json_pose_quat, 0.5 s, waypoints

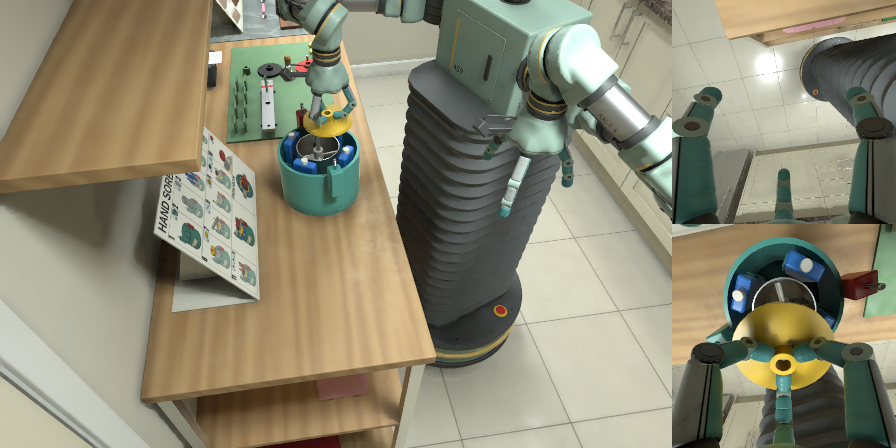R 433 -94 1099, 2 0 -100, -85 -52 -2, 22, tips 0 -20 132, 16 9 132, -16 9 131. L 276 346 1188, 0 0 -100, 1 -100 0, 142, tips 0 82 147, 71 -41 147, -71 -41 147. Base. Camera 838 748 1780, -29 -59 -75, -88 47 -3
{"right": {"position": [0.433, -0.094, 1.099], "rotation": [0.004, -0.872, 0.489, -0.009], "gripper": 0.022, "thumb": [0.000, -0.020, 0.132], "index": [0.016, 0.009, 0.132], "middle": [-0.016, 0.009, 0.131]}, "left": {"position": [0.276, 0.346, 1.188], "rotation": [0.001, 1.000, 0.003, -0.002], "gripper": 0.142, "thumb": [0.000, 0.082, 0.147], "index": [0.071, -0.041, 0.147], "middle": [-0.071, -0.041, 0.147]}, "base": [0.000, 0.000, 0.000]}

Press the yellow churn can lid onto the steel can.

{"right": {"position": [0.457, -0.108, 1.095], "rotation": [0.006, -0.870, 0.493, -0.011], "gripper": 0.006, "thumb": [0.000, -0.004, 0.121], "index": [-0.006, -0.004, 0.112], "middle": [0.005, -0.004, 0.113]}, "left": {"position": [0.276, 0.347, 1.188], "rotation": [0.000, 1.000, 0.003, -0.001]}}
